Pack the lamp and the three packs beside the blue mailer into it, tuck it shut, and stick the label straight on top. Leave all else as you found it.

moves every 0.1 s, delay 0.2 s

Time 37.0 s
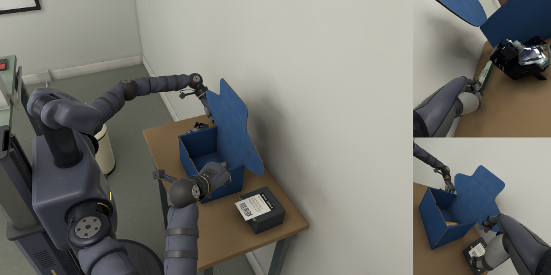C541 R510685406521593531550462578065t515506625i524586625m507587625r490540566l479539559e484682298 L513737542516597484432523570000t526418592i521390622m505456607r491467568l481466562e418690543

L485501523i501499500m500503497e499497501
L488501518i503499499m500503496
L492498513i503498499m500503496
L495495508i503498499m500503496
L498488504m500503496
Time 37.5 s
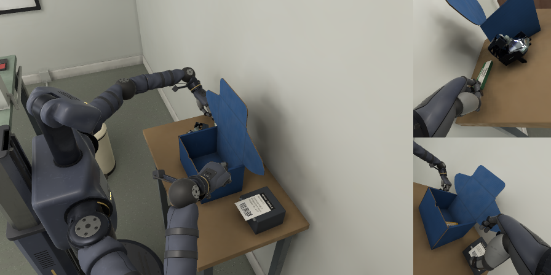C541 R510685406521593531550462578065t515506625i524586625m507587625r490540566l479539559e484681298 L504737556516597484432523570000t526419592i521388622m505461601r491467568l481466562e416689543

L499482501i500498499m500503496
L499479500i499498499m500502496
L500480500i498499499m500502496
L500488500m500502496
L500496500m500502496
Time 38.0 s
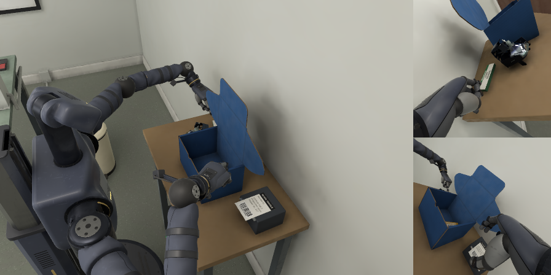C541 R510685406521593531550462578065t515506625i524586625m507587625r490540566l479539559e484681298 L503730558516597484432522570000t527419592i523389622m505465595r491467568l481466562e416686544

Lm500502496
Lm500502496
L501500499500499500500t498515515i502515504m500490515r499494496l499496497
L505499494502492502500t491557532i501525503m501449537r499493499
L510499488505483504500t492560528i501521501m501451533
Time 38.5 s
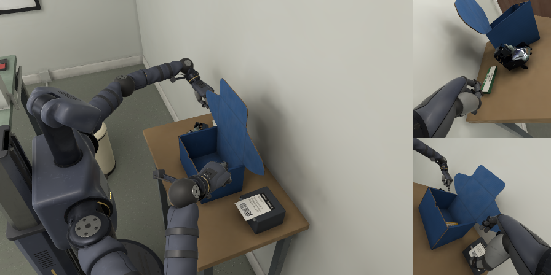C541 R510685406521593531550462578065t515506625i524586625m507587625r490540566l479539559e484681298 L503727558516597484432522570000t527419593i521391623m505468588r491467567l481466561e416685544

L513498483507476505500t492546515i501510498l500499500e474487506
L515497481507473504500t495527503i501502499m501488502r500499500e478483504
L515498480507472503500l500499501
L515500480507473502500
L514501480506475501500
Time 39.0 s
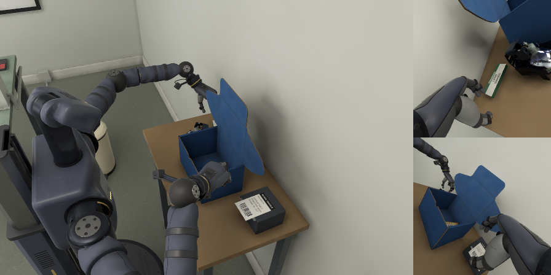C541 R510685406521593531550462578065t515506625i524586625m507587625r490540566l479539559e484681298 L509727551511599499410511542053t516485625i523416626m506418625r490460566l479462559e406679546

L513502481505476501500
L512504482506477500500
L511506483506479500500e515486494
L508510484504486499500e516490494
L505514485502493500500e512498496
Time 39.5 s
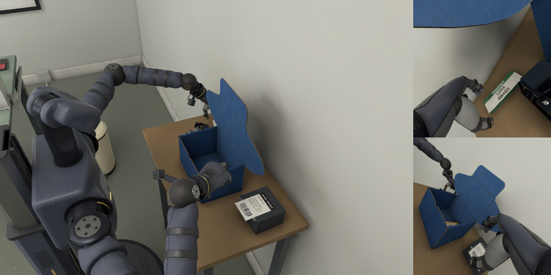C541 R510685406521593531550463578065t515506625i524586625m507587625r490540566l479539559e484681298 L515728543507599514400506503058t515489625i523417626m506417625r490460566l479461560e409672545

L503516486500497500500
L502514489
L502508493
hold
hold
